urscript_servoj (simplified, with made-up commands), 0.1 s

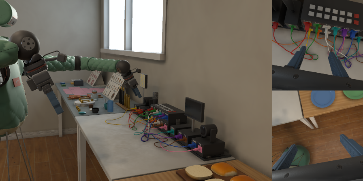R joints 103 116 -79 144 -83 83 -162, 395 -525 352, 41 8 -91, 20 -98 0, 110. L joints 87 56 -87 114 61 -80 68, 804 281 228, 48 7 -87, 14 -99 -1, 58. Torso joints 633. Base. Camera 498 -1392 549, 17 97 -17, 99 -17 2
right: servoj([1.7891, 2.0166, -1.3855, 2.5084, -1.4511, 1.4529, -2.8329])
right: rq_move(0)
left: servoj([1.5112, 0.9785, -1.5154, 1.9919, 1.0685, -1.3909, 1.1868])
left: rq_move(120)
set_torso([0.633])
set_base([0.000, 0.000, 0.0000])

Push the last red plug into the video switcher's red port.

right: servoj([1.7901, 2.0160, -1.3835, 2.5085, -1.4497, 1.4546, -2.8321])
left: servoj([1.5478, 0.9744, -1.4989, 2.0865, 1.0762, -1.4353, 1.2361])
left: rq_move(60)
set_base([0.000, 0.000, 0.0002])
